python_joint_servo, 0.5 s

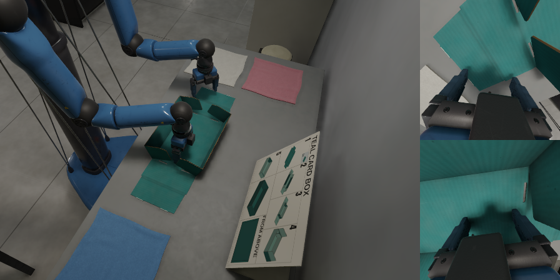R joints -19 9 92 0 -100 19, 468 -84 15, 1 0 -100, -1 -100 0, 93. L joints 3 1 106 -1 -106 -49, 441 238 45, 2 2 -100, -72 -69 -3, 94. Torso joints 704. Base. Camera 721 -658 934, -15 58 -80, 94 33 6
right.servo_j([-0.325, 0.154, 1.601, -0.001, -1.751, 0.331])
right.gripper.move(0.093)
left.servo_j([0.052, 0.020, 1.858, -0.015, -1.856, -0.860])
left.gripper.move(0.094)
torso.move(0.704)
base.move(0.000, 0.000, 0.000)

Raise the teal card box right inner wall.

right.servo_j([-0.323, 0.151, 1.560, 0.000, -1.712, 0.328])
right.gripper.move(0.094)
left.servo_j([0.101, 0.116, 1.724, 0.034, -1.857, -0.518])
left.gripper.move(0.093)
torso.move(0.703)
